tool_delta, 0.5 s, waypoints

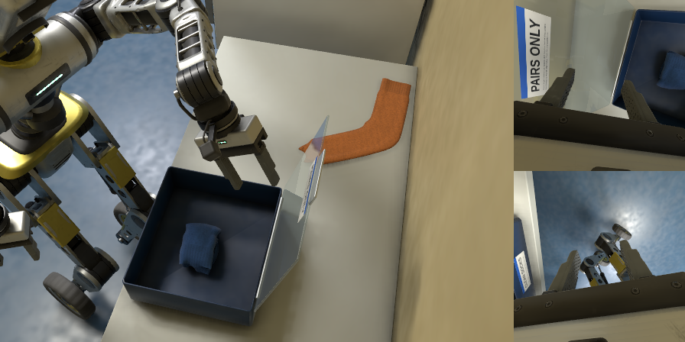R -466 960 474, 0 100 0, -98 0 -18, 58. L -5 811 552, 42 85 -31, -84 50 23, 69. Base. Camera 1953, 0 82 58, 100 0 0

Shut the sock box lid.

L500398461536511506497 B500500500
